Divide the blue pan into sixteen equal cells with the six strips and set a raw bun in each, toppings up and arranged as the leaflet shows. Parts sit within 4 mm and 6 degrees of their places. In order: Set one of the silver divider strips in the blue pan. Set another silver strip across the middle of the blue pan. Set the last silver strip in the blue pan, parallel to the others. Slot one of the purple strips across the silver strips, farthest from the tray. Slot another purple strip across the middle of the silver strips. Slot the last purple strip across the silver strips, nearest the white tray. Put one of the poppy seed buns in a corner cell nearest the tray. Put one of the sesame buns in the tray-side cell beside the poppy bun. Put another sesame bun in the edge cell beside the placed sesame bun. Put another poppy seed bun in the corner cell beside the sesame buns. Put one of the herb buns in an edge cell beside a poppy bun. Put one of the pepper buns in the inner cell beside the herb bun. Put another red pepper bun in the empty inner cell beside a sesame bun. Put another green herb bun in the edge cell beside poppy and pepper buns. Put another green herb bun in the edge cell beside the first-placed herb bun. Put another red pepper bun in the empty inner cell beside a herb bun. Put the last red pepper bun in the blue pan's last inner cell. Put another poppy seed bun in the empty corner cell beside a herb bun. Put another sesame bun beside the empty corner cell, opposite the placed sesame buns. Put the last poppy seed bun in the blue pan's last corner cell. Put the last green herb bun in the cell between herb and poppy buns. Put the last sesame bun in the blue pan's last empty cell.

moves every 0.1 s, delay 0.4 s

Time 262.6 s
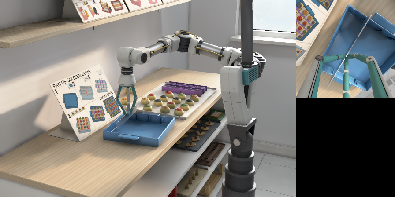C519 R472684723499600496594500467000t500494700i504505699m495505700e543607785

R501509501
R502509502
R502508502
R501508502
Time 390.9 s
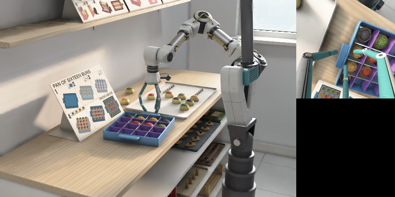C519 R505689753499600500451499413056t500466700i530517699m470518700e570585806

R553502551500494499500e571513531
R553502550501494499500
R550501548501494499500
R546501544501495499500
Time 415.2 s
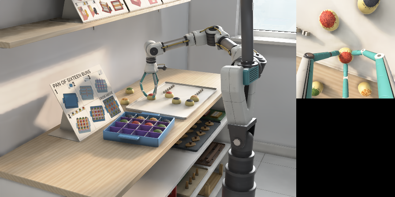C519 R502700840500600500443500418044t500471698i524514698m475514698e592607828

Rt500501500i499500500m501500500
Rt500505498i494497498m506496498
Rt500508498i490494497m510494498
Rt500508498m510494497
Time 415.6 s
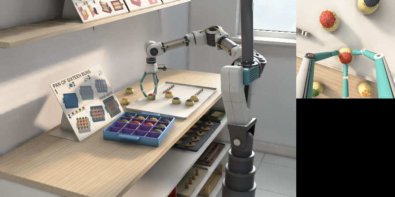C519 R502700841500600500443500418046t500471700i525515700m474515700e592608828

hold
hold
R500492498
R500484498m508495498
R500470496
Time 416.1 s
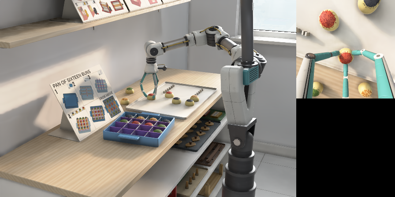C519 R502700841500600500443500418043t500473699i524514699m475515699e592608828

R500461491
R499463477e500482495
R498472461e498482494
R497485443e495484493
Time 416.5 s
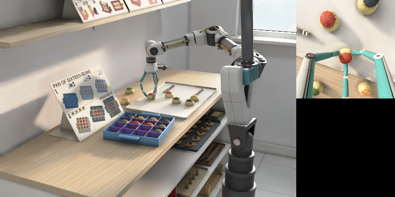C519 R502698840500600500443500418043t500473699i524514699m476514699e592607828

R496492433
R495497426
R495499425e485491490
R495499424e483490488
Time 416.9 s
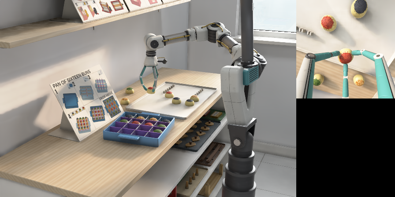C519 R501688835500600500443500418042t500473699i524514699m476514699e593602827

R496498424e480490486
R496498423e477491484
R496499424e474492482
R495499424e471492479
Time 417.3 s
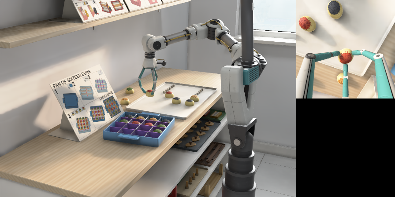C519 R500686813500600501443501418042t500474699i524514699m476514699e590597824

R495499424e470492477
R495499424e470492475
R496499424m508497498e467493471
R495499424e467494469
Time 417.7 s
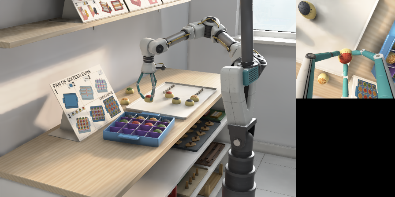C519 R498686789500600501443501418041t500474699i524514699m476513699e582593819

R496499424e466494465
R496499424e466496463
R496499424e466497460
R495499424e467497457
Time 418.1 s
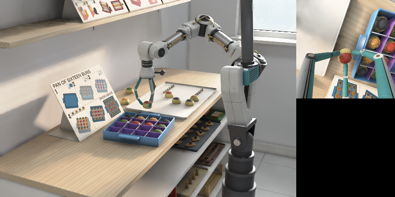C519 R496686764500600501443501418041t500474699i524514699m476513699e572590810

R495500425e468498454
R496500428e471499454
R496499434
R498499448
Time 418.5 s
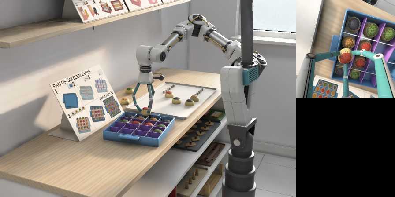C519 R494686740500600501443501418041t500474699i524514699m477514699e560588798

R498499463
R499499479
hold
hold
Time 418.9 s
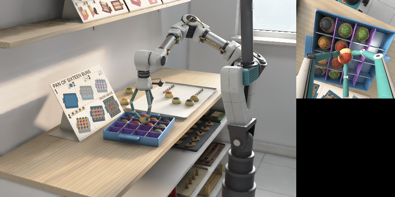C519 R492686717500600501443501418041t500474699i524514699m477514699e550587782

hold
R501499499
hold
hold
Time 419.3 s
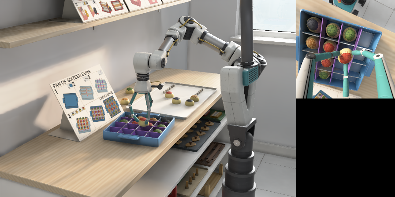C519 R492686707500600500443500418041t500474699i524514699m477514699e547588776

R501502499t500505499i491494497m506496499
R501505499
R502511498
R503515498
R503517498
R502516499e496507499
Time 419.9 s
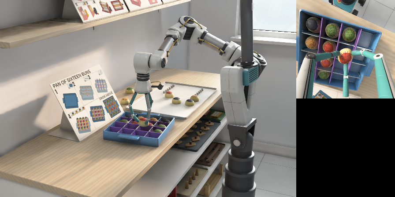C519 R492687707500600500443500418040t500474699i523513699m477514699e547588776

R501513499e497504498
R500510499t500504499i494496499m505497499
R500505499t500501500i498499500m502499500
R500500499t500499500i501500500m499500500
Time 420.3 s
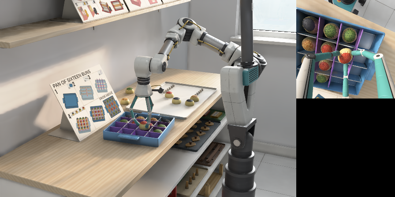C519 R493692707500600500443500418040t500474699i523513699m477513699e546590776

Rt500499500i501500500m499501500
Rt500498500i502501500m498501500
Rt500496500i503502500m497502500
hold
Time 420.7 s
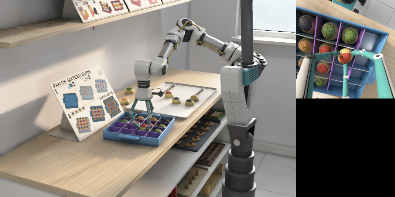C519 R493695707500600500443500418041t500473699i523514699m477514700e545591776

Ri502501500m498501500
Rt500499500
R501497499t500496500i503502500m497502500
R501491500
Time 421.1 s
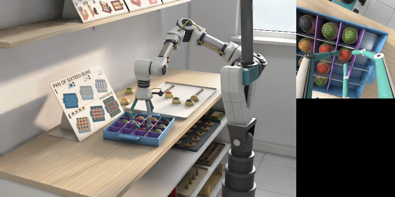C519 R493695707500600500443500418047t500470699i526515699m474515699e545590776

R502485504
R505481515
R508482529m499500500
R512488545e524492537
R515494557e529495544
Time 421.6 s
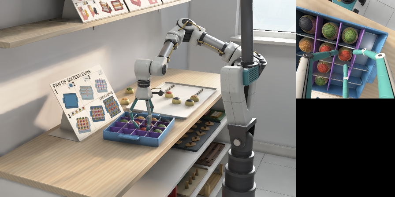C519 R493694707500600500443500418054t500466699i529516699m472517699e545590776

R518498565e533498548
R519500567e536501549
R519501568e538502547
R518501568
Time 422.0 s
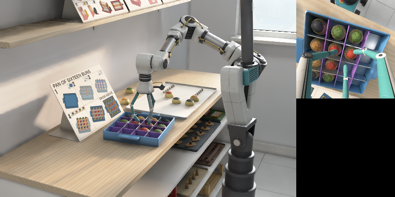C519 R494688715500600500443500418056t500465699i529517699m470517699e550587783

R518501568
R518501568e543506540
R518501568
R518500568
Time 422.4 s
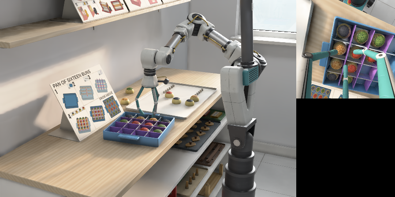C519 R500688737500600500443500418056t500465699i529517699m470517699e562587799

R518500567
R518501568e545510529
R518501568
R518500568
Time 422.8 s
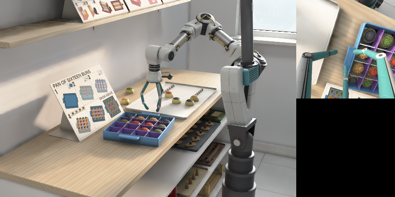C519 R506689759500600499443499418056t500465699i529517699m470517699e576588813

R518500568
R518501568501500500500e540513518
R518500568e536513515
R518500567e533511512
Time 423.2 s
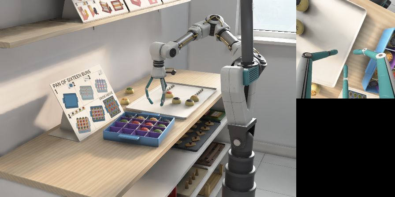C519 R512690782500600499443500418056t500465699i529517699m470517699e591592822

R518500568e531513511
R518500568e528512509
R518500568
R518500566
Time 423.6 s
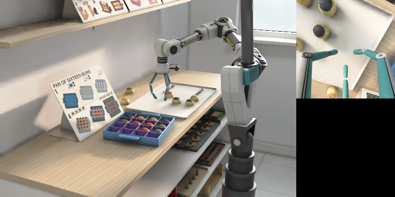C519 R518690805500600499443499418056t500465699i529517699m470517699e604596829

R517500562
R514500554
R511499541e507505502
R507499527
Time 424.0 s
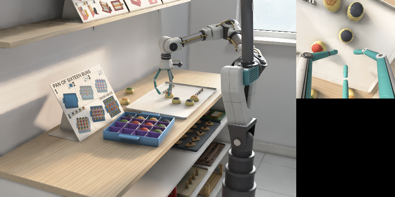C519 R524690827500600499443499418056t500465699i529517699m470517699e614600832

hold
hold
hold
hold
